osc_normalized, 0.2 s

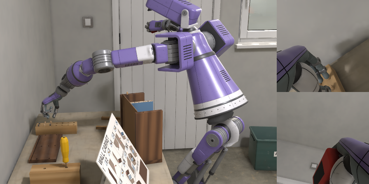R 557 -324 453, 67 -66 -34, 73 66 16, 33, tips -3 21 121, 21 65 124, 4 74 126, -16 67 122. L 613 480 92, 2 2 -100, -70 -71 -3, 14, tips 15 -32 124, 24 -61 125, 6 -61 125, -10 -40 66. Base. Camera -934 1619 791, 61 -73 -29, -77 -64 -1

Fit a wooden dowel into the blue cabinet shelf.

[0.000, 0.000, 0.000, 0.000, 0.000, 0.000, 0.63, 0.000, 0.000, 0.000, 0.000, 0.000, 0.000, 0.000, 0.000, 0.000, 0.000, 0.000, 0.000, 0.002, -0.005, -0.072, 0.014, 0.003, -0.014, 0.70, 0.000, 0.000, 0.000, 0.000, 0.000, 0.000, 0.000, 0.000, 0.000, 0.000, 0.000, 0.000, 0.000, 0.000, 0.000]
